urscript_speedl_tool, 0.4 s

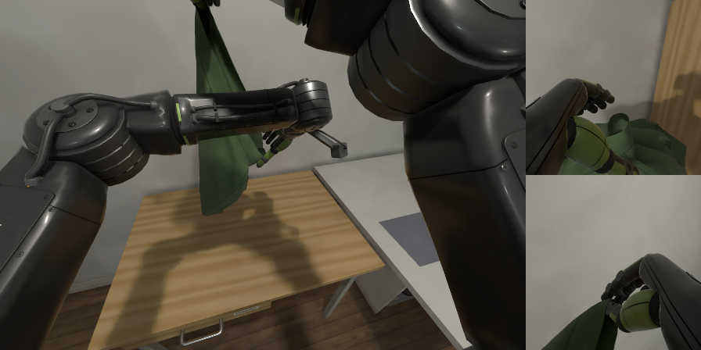R -115 -48 476, 10 67 73, 10 -74 67, 0, tips 16 45 122, 23 54 125, 5 54 124, -12 49 122, -28 51 109. L 12 259 437, -54 81 20, -31 3 -95, 90, tips 15 6 125, 21 -99 125, 4 -99 125, -12 -100 122, -28 -99 105. Base. Head -6 38. Camera 1452, 0 61 79, 100 0 0

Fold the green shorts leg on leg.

speedl(in_tool([0.000, 0.000, 0.000, 0.00, 0.00, 0.00]), a=5) # right
rq_move(255) # right
set_thumb([0.000, 0.000, 0.000]) # right
set_index([0.000, 0.000, 0.000]) # right
set_middle([0.000, 0.000, 0.000]) # right
set_ring([0.000, 0.000, 0.000]) # right
set_little([0.000, 0.000, 0.000]) # right
speedl(in_tool([0.000, 0.000, 0.000, 0.00, 0.00, 0.00]), a=5) # left
rq_move(15) # left
set_thumb([0.000, 0.000, 0.000]) # left
set_index([0.000, 0.000, 0.000]) # left
set_middle([0.000, 0.000, 0.000]) # left
set_ring([0.000, 0.000, 0.000]) # left
set_little([0.000, 0.000, 0.000]) # left
set_base([0.000, 0.000, 0.000])
set_head([0.00, 0.00])
